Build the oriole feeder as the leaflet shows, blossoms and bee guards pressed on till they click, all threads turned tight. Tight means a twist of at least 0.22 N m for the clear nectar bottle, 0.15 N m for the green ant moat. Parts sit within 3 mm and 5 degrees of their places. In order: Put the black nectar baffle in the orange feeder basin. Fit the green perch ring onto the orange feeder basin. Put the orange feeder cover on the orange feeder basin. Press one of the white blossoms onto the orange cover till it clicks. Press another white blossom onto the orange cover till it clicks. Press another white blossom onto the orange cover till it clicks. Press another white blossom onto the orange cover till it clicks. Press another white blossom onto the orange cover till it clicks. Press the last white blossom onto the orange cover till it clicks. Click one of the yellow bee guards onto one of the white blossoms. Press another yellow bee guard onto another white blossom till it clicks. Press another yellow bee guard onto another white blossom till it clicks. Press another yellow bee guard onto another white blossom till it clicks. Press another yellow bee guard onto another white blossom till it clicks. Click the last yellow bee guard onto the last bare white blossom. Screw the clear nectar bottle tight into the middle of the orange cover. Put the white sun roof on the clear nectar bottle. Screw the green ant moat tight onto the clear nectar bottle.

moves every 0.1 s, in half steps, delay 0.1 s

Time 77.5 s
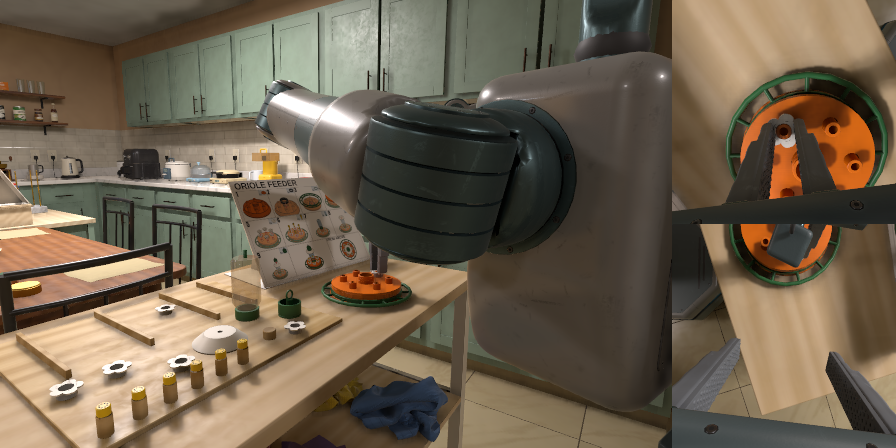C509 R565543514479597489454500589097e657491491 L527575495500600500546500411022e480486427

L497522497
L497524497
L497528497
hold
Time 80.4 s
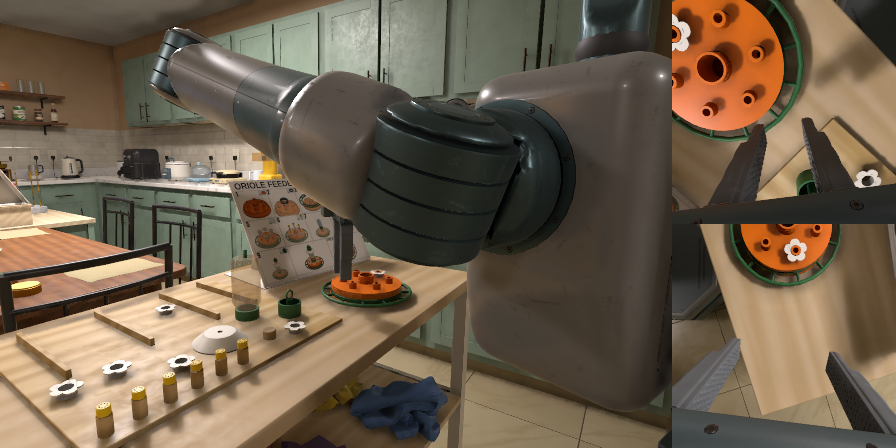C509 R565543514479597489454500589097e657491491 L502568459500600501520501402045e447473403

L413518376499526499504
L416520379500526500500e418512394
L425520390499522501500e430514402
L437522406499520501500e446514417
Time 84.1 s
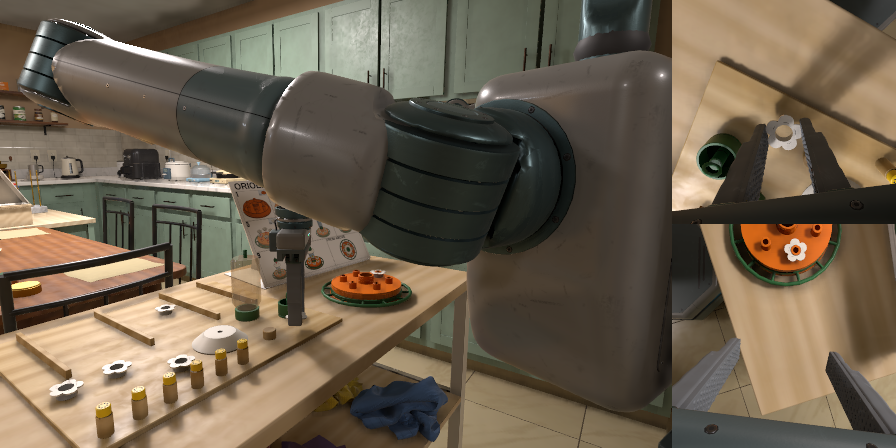C509 R565543514479597489454500589097e657491491 L481578429500600500495500400036e423480374

L563466564500526500500
L580474582500534500500e563490594
L588482593500538500500e575498605
L597486601501540499500e582506609
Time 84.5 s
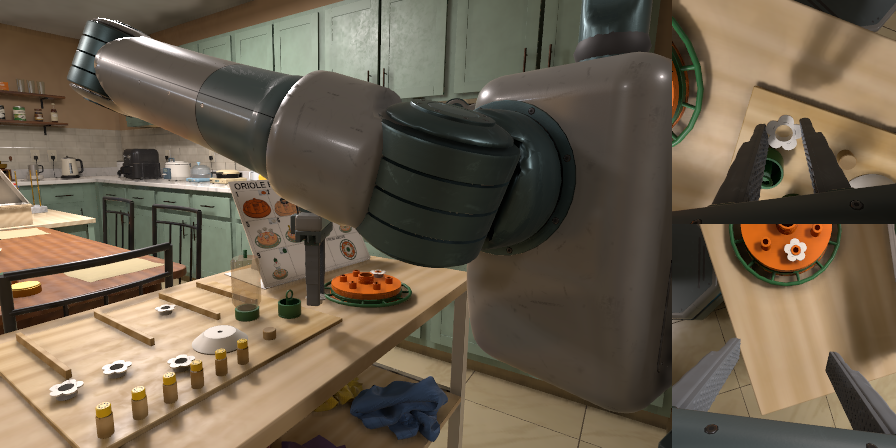C509 R565543514479597490454500589097e657491491 L491573440500600500480500402036e431476385

L600488601501542499500e587512606
L602488602503542500500
L600490601503542500500
L600490604503542500500
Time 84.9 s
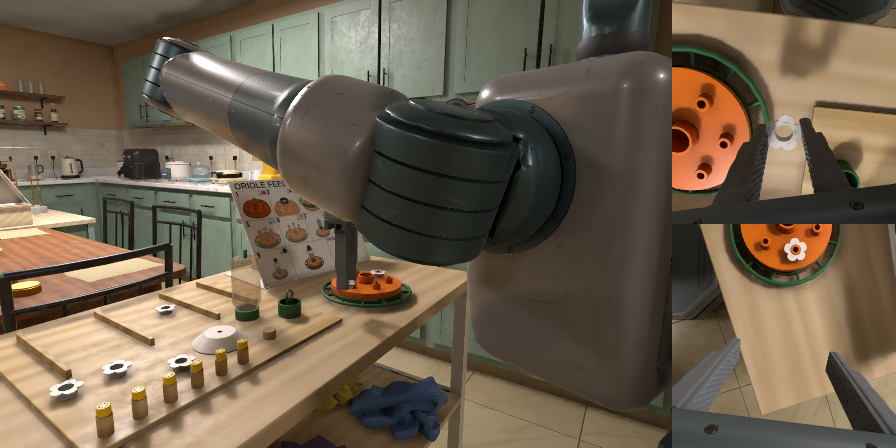C509 R565543514479597489454500589097e657491491 L507571457500600499458499409036e444477402

L599490602501540499500
L593494594501538499500
L584498583501534499500
L566504567503528500500e580524552
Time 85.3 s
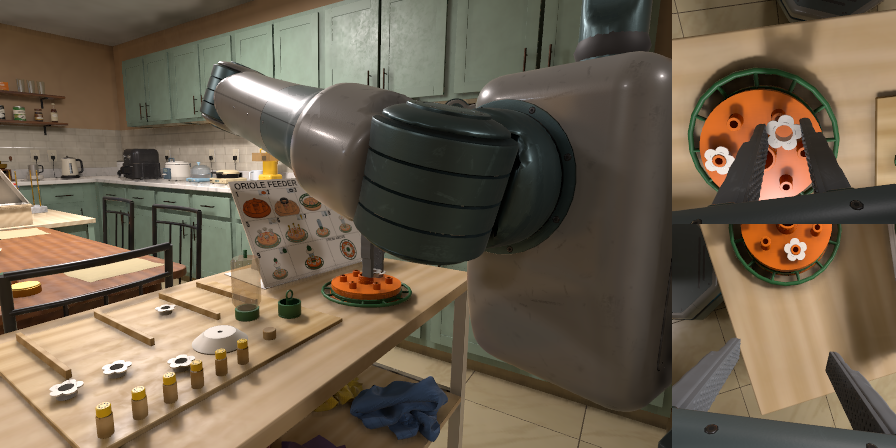C509 R565543514479597489454500589097e657491491 L523570473500600499439499421036e460481416

L550506552503522500500
L532506533
L519506518503508500500
L507504507
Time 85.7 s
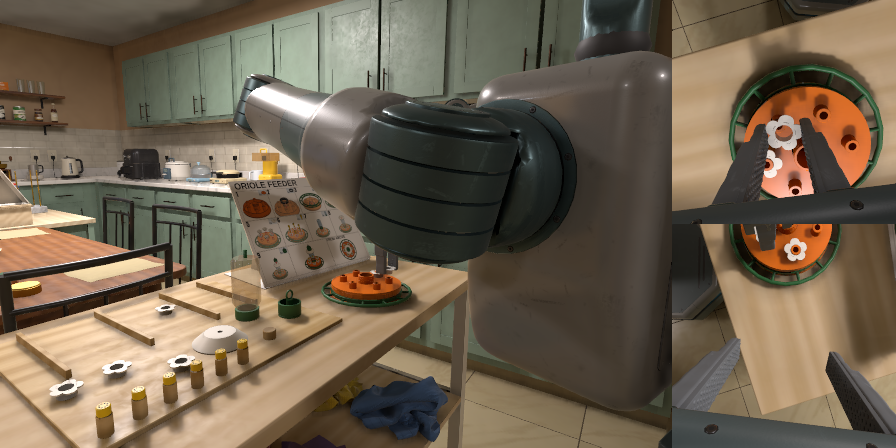C509 R565543514479597489454500589097e657491491 L531571482500600500430500428036e471484423

L501502501
L499500499500500500500
hold
L500498497
hold
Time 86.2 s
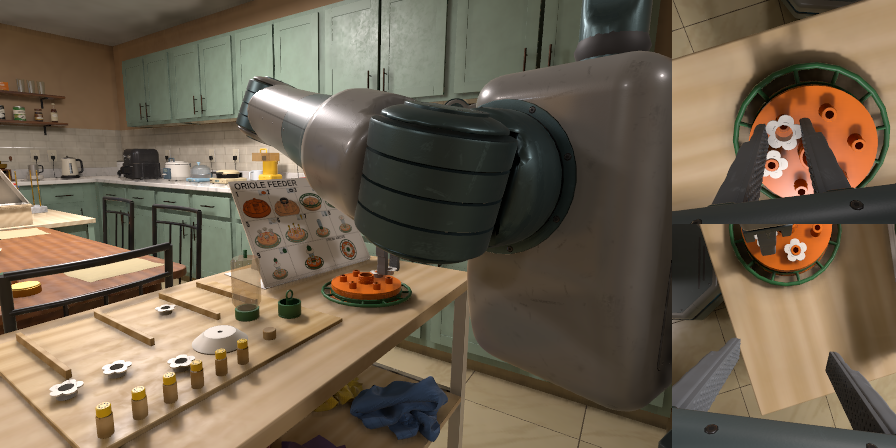C509 R565543514479597489454500589097e657491491 L532572482500600500429500429036e472485423

hold
L500500497
L500504497
L501508496
L501512496
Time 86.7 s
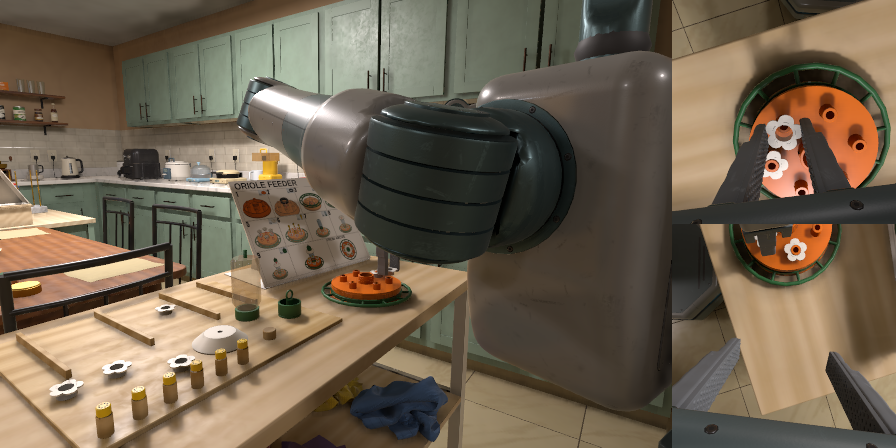C509 R565543514479597489454500589097e657491491 L532573482500600500429500429036e473485423

L501512496
L500510497
L500506497
hold
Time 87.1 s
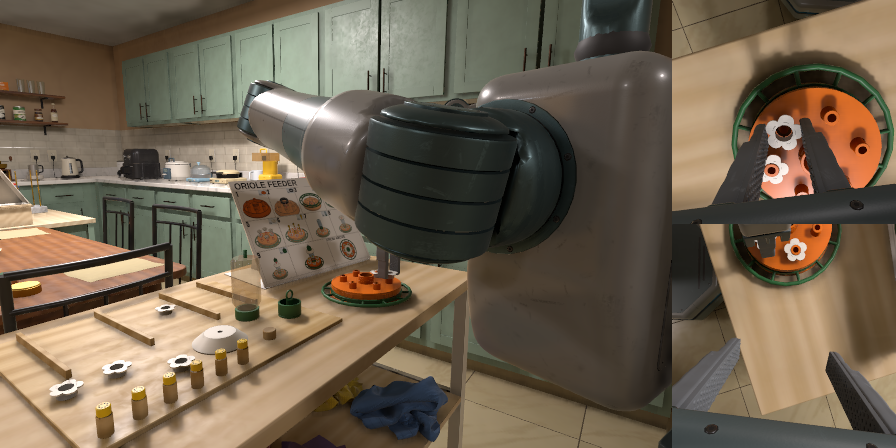C509 R565543514479597489454500589097e657491491 L532575482500600500429500429036e473486424

hold
hold
L500506497
L500512497
L500514497
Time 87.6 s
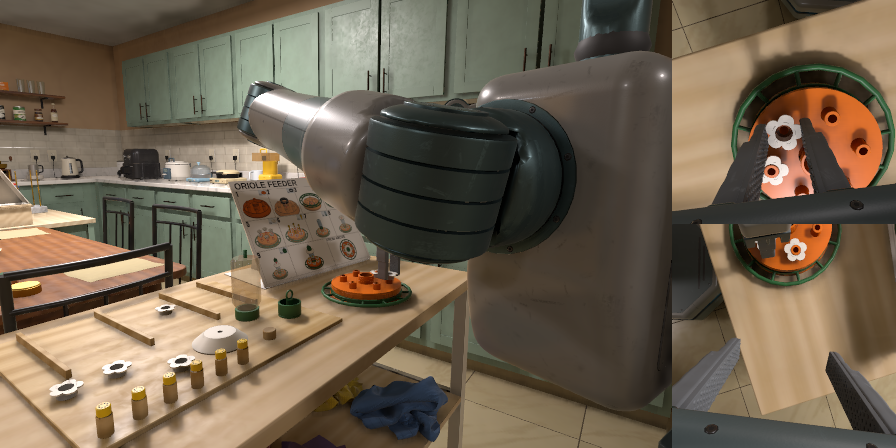C509 R565543514479597489454500589097e657491491 L532575482500600500429500429036e473487424

L499510499500500500510
L499504499500500500507
hold
hold
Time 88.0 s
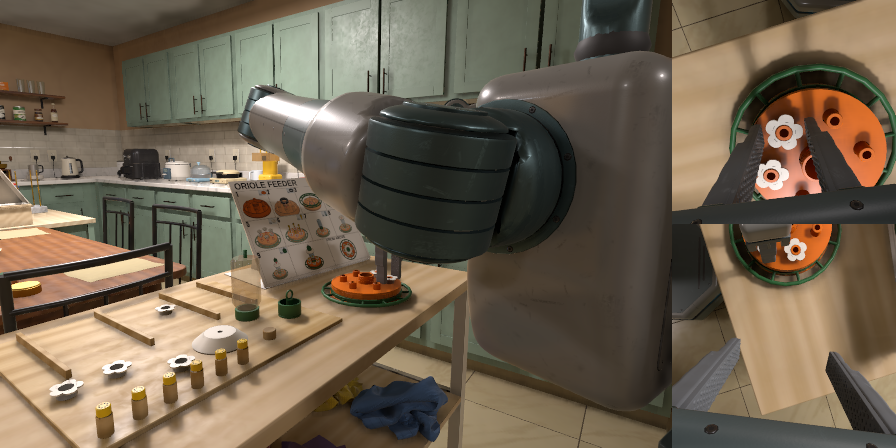C509 R565543514479597489454500589097e657491491 L532577482500600500429500429043e473488424

L500496497
L500484497
L500472497
L498474496
hold
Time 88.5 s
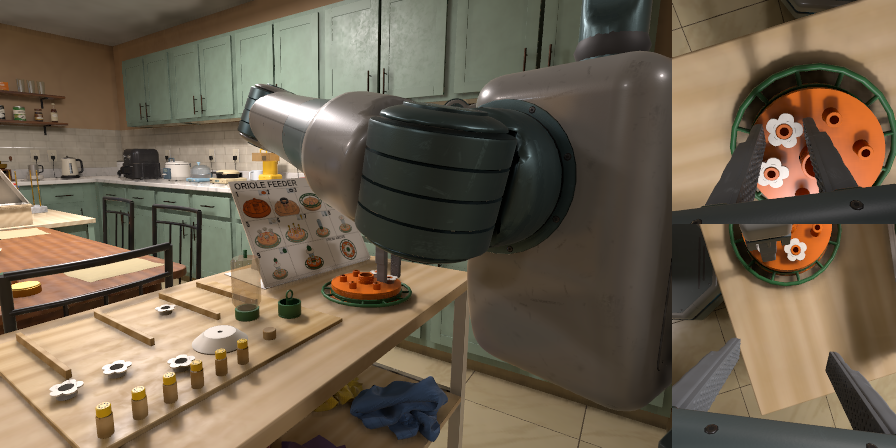C509 R565543514479597489454500589097e657491491 L532576482500600500429500429043e473487424

L500492497
L500496497
L500496497500500500479
hold
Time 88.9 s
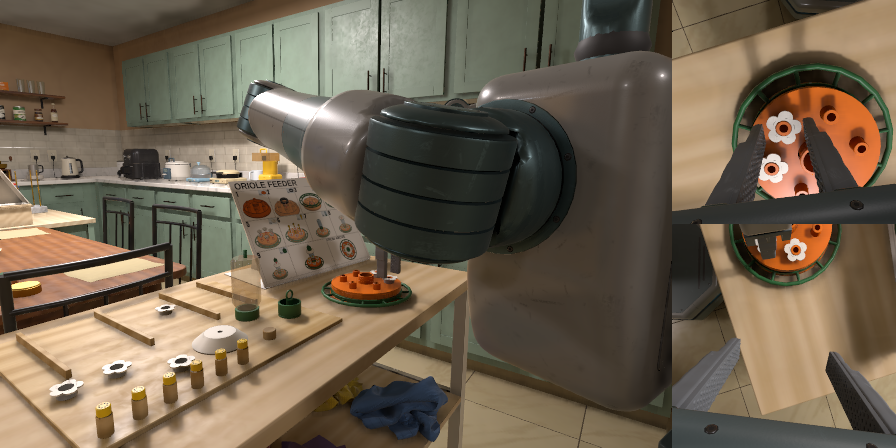C509 R565543514479597489454500589097e657491491 L532574482500600500429500429043e473486424

hold
L500498497
L500500497
L500506497
L500512497
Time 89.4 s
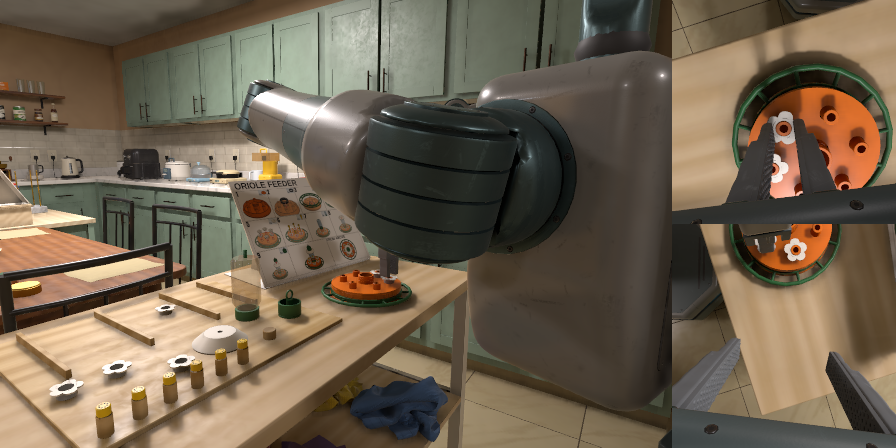C509 R565543514479597489454500589097e657491491 L532574482500600500429500429022e473486424

L500518497
L500520497
L500520497
L500522497
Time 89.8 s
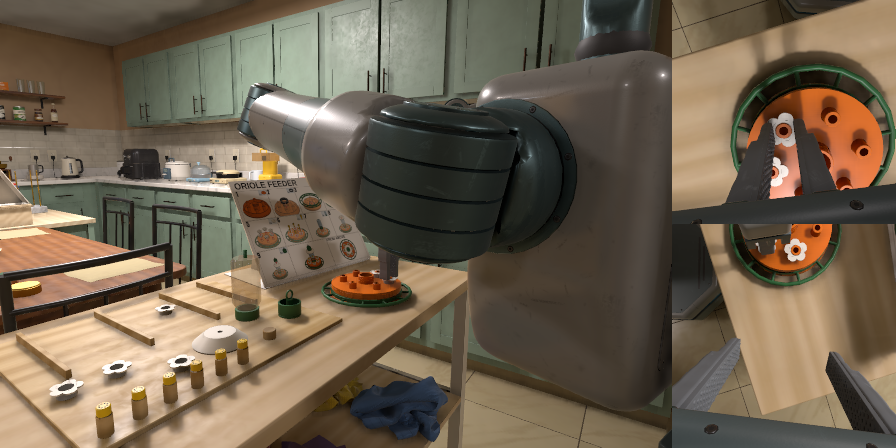C509 R565543514479597490454500589097e657491491 L532576482500600500429500429022e473487424

L500526497
L500524497
L500508497
L500490497
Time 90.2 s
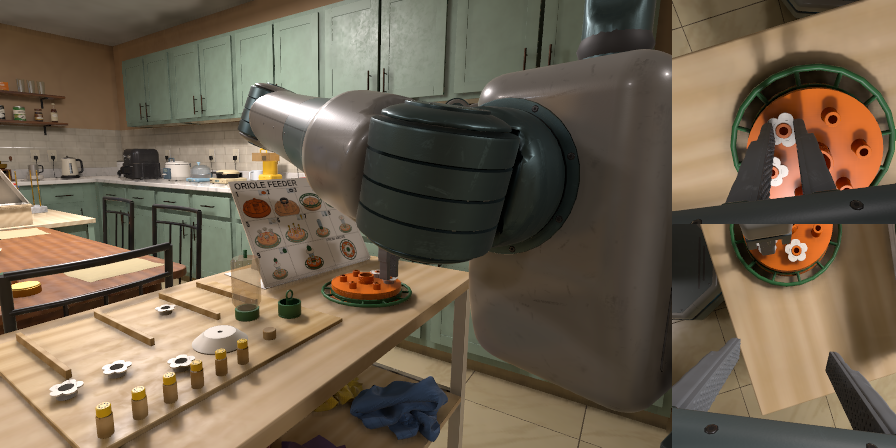C509 R565543514479597490454500589097e657491491 L532576482500600500429500429022e473488424

L500486497
hold
hold
hold
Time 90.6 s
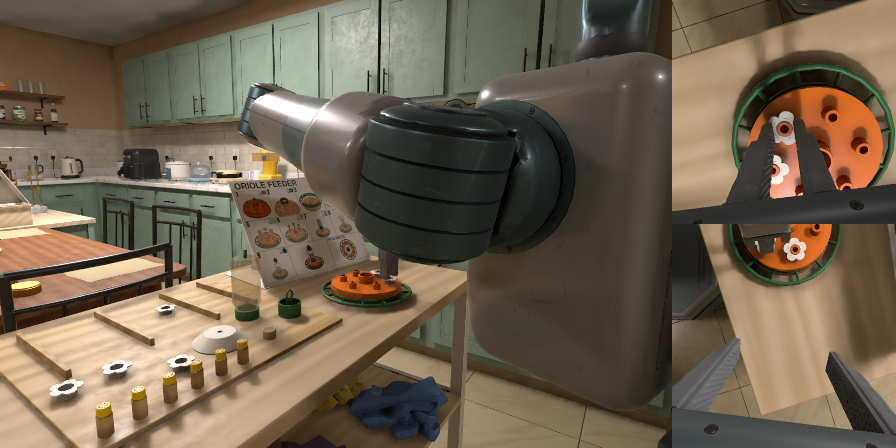C509 R565543515479597489454500589097e657491491 L532575482500600500429500429022e473487424

hold
hold
L499492499
L500486497
L497472497
